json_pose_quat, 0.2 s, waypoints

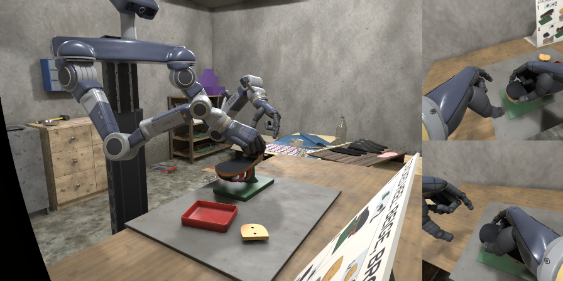R 498 248 133, -20 61 -77, 95 30 0, 30, tips 15 16 124, 17 78 125, 6 44 72, -10 40 63, -21 39 57. L 472 319 174, 14 -45 -88, -95 -30 0, 50, tips 15 -2 124, 15 -91 125, 6 -43 74, -10 -40 66, -21 -39 60. Base. Camera 1175 -406 361, -80 56 -21, 58 82 -1
{"right": {"position": [0.498, 0.248, 0.133], "rotation": [0.276, -0.556, -0.758, -0.201], "gripper": 0.030, "thumb": [0.015, 0.016, 0.124], "index": [0.017, 0.078, 0.125], "middle": [0.006, 0.044, 0.072], "ring": [-0.010, 0.040, 0.063], "little": [-0.021, 0.039, 0.057]}, "left": {"position": [0.472, 0.319, 0.174], "rotation": [0.144, 0.782, -0.573, 0.198], "gripper": 0.050, "thumb": [0.015, -0.002, 0.124], "index": [0.015, -0.091, 0.125], "middle": [0.006, -0.043, 0.074], "ring": [-0.010, -0.040, 0.066], "little": [-0.021, -0.039, 0.060]}, "base": [0.000, 0.000, 0.000]}

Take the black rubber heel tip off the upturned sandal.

{"right": {"position": [0.497, 0.248, 0.136], "rotation": [0.276, -0.555, -0.758, -0.201], "gripper": 0.014, "thumb": [0.019, 0.058, 0.110], "index": [0.021, 0.035, 0.109], "middle": [0.006, 0.044, 0.069], "ring": [-0.010, 0.040, 0.061], "little": [-0.020, 0.040, 0.056]}, "left": {"gripper": 0.051, "thumb": [0.015, -0.002, 0.125], "index": [0.015, -0.091, 0.126], "middle": [0.007, -0.043, 0.075], "ring": [-0.010, -0.040, 0.067]}}
